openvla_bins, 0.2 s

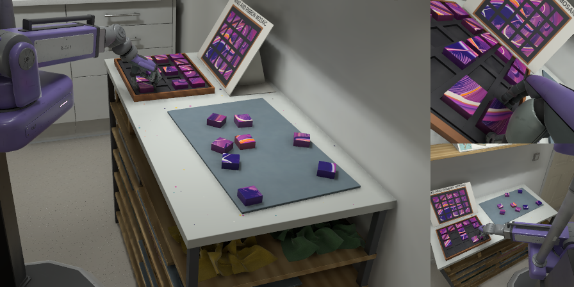R -254 -212 1917, -5 86 51, 93 -15 34, 45, tips 15 17 122, 23 78 123, 6 77 123, -8 29 64, -17 31 57. Base. Camera 827, 5 -86 -50

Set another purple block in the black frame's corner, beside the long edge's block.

128 129 129 128 128 128 129 127 118 130 129 131 128 128 135 130 128 128 129 128 128 128 128 128 128
